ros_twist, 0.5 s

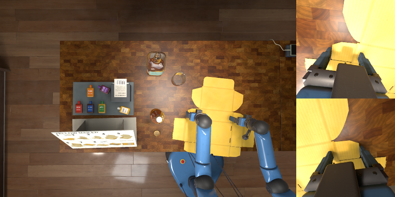R 581 -86 15, 10 2 -99, -9 -100 -3, 86. L 610 202 15, 10 -4 -99, -9 -100 3, 86. Base. Camera 692 518 1175, 2 -1 -100, 1 -100 1

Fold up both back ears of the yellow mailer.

right_twist: {linear: {x: 0.045, y: -0.097, z: 0.002}, angular: {x: 0.00, y: 0.00, z: 0.19}}
right_gripper: {position: 0.085}
left_twist: {linear: {x: -0.008, y: -0.093, z: 0.003}, angular: {x: 0.01, y: 0.01, z: 0.18}}
left_gripper: {position: 0.085}
cmd_vel: {linear: {x: 0.000, y: -0.001}, angular: {z: -0.002}}
